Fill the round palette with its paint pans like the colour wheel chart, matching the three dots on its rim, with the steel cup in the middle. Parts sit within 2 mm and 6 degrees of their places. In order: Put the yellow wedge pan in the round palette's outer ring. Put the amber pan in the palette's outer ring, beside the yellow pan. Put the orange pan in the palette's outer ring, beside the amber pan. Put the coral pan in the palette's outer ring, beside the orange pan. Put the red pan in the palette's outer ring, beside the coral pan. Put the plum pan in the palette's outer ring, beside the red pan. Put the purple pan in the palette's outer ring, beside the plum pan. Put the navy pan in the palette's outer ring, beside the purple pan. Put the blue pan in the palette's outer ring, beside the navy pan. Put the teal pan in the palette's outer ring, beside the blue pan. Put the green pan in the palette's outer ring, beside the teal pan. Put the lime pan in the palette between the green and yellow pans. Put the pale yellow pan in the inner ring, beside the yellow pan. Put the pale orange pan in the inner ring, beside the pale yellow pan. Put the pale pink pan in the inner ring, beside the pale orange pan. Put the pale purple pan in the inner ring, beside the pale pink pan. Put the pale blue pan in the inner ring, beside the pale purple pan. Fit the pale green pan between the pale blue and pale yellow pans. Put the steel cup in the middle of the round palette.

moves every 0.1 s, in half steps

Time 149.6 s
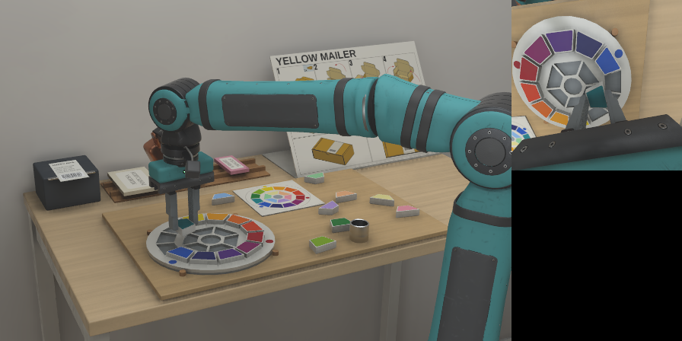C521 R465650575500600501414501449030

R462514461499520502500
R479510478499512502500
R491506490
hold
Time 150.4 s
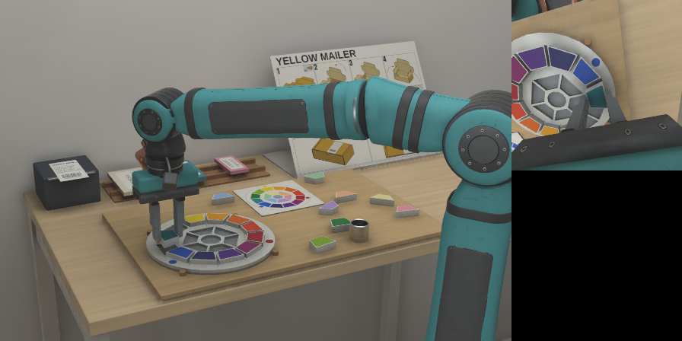C521 R460653570500600500410500457030

R502522496
R503520499
R503516499
R503512499
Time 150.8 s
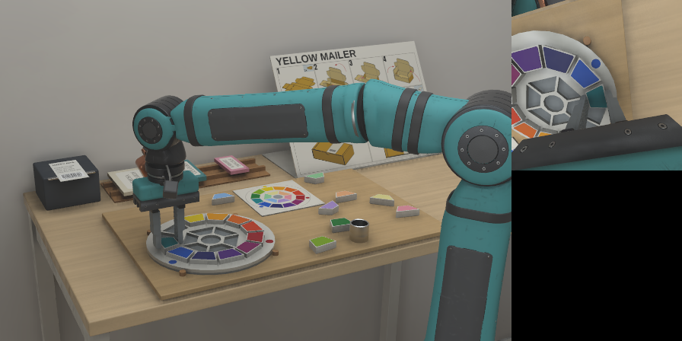C521 R460656570500600500410500457030

hold
hold
R501500498
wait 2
R501500498500500500513
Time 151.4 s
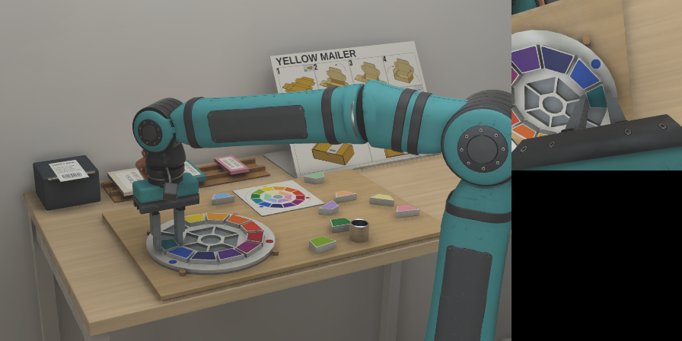C521 R460657570500600500410500457031

hold
hold
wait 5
R504496500
hold
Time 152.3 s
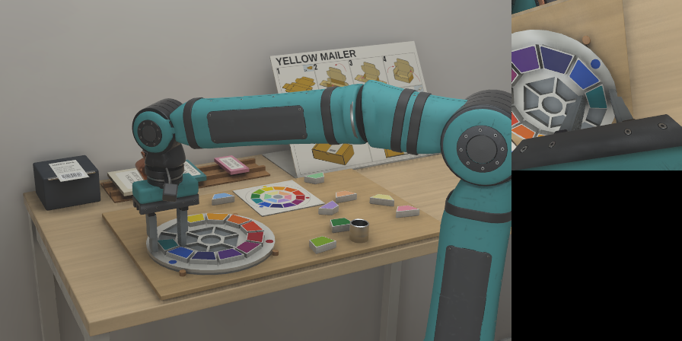C521 R460657570500600500410500457043

hold
hold
hold
R502484496
R505472498
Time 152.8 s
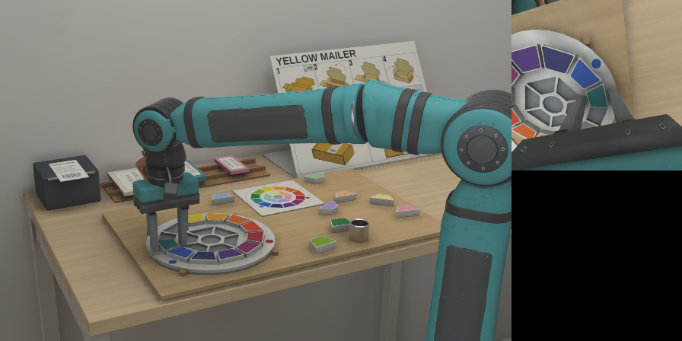C521 R460657570500600500410500457043

R526462505500488500500
R553464515500476500500
R587468526500458500500
R613474535500444500500
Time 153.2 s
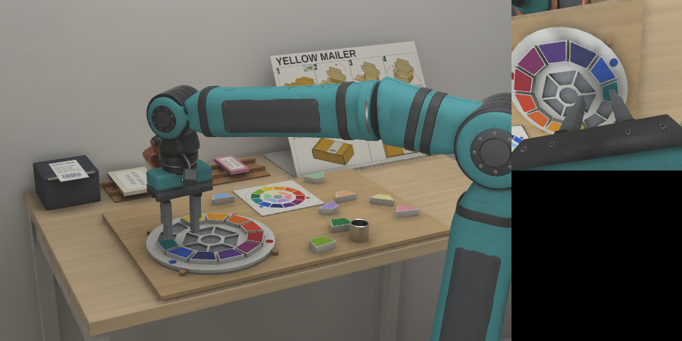C521 R468651572500600500417500445043

R637482541500432500500
R651486545500426500500
R658488549500422500500
R660490549502420501500
